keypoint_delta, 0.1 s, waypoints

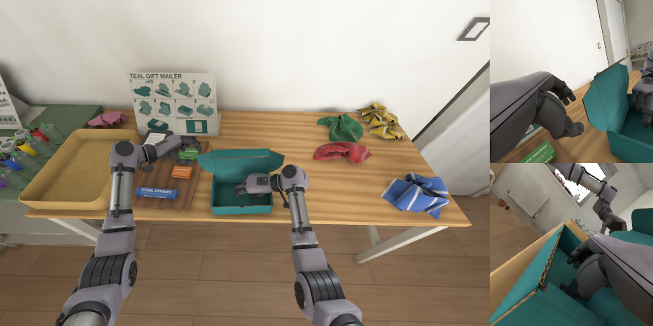R 2 681 372, -42 89 17, -91 -42 -3, 42, tips 16 20 123, 23 76 125, 5 77 126, -11 40 66, -27 37 60. L -192 546 467, 62 77 14, -48 52 -71, 45, tips 15 -17 125, 23 -77 125, 5 -77 125, -11 -40 66, -27 -38 60. Base. Head 0 52. Camera 1529, 0 79 62, 100 0 0

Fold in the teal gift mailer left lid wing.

R502512496520510499477490501t501478501i500500500m500500500r500501500l499501499 L503503506493504489496506501t500500500i500499500m500500500r500500500l500500500 B500500500 E502502
